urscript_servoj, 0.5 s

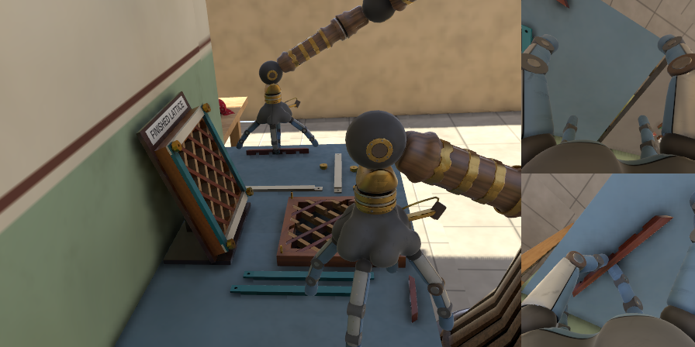R joints 47 69 -108 56 82 -64 -75, 758 -467 22, 0 0 -100, 1 100 0, 6, tips 0 -13 178, 140 0 160, 0 13 178, -141 0 160. L joints 96 35 -77 112 38 -115 -24, 479 561 170, 0 0 -100, -94 34 0, 195, tips 0 110 179, 110 0 179, 0 -110 179, -110 0 179. Torso joints 510. Base. Camera 527 1216 713, 16 -89 -42, -99 -14 -9
servoj([0.8215, 1.2039, -1.8894, 0.9711, 1.4252, -1.1103, -1.3176]) # right
rq_move(247) # right
set_thumb([0.000, -0.013, 0.178]) # right
set_index([0.140, 0.000, 0.160]) # right
set_middle([0.000, 0.013, 0.178]) # right
set_ring([-0.141, 0.000, 0.160]) # right
servoj([1.6774, 0.6133, -1.3372, 1.9479, 0.6636, -2.0091, -0.4139]) # left
rq_move(0) # left
set_thumb([0.000, 0.110, 0.179]) # left
set_index([0.110, 0.000, 0.179]) # left
set_middle([0.000, -0.110, 0.179]) # left
set_ring([-0.110, 0.000, 0.179]) # left
set_torso([0.510])
set_base([0.000, 0.000, 0.0000])

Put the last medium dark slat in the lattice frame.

servoj([0.8377, 1.2214, -1.8848, 1.0097, 1.4216, -1.1279, -1.2996]) # right
rq_move(255) # right
set_thumb([0.000, 0.000, 0.170]) # right
set_index([0.142, 0.000, 0.159]) # right
set_middle([0.000, -0.007, 0.166]) # right
set_ring([-0.143, 0.000, 0.158]) # right
set_base([0.000, 0.000, 0.0001])
